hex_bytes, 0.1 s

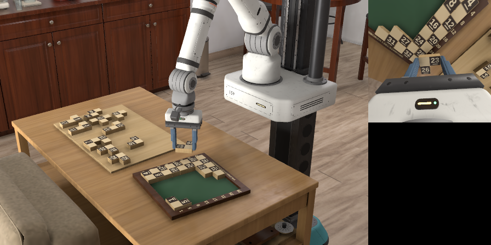R -11 766 1435, 0 100 1, -98 0 20, 54. Base. Camera 835, -1 43 90, 100 2 0

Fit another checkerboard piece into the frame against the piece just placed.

8AF7358197FA80A9DB982800800800
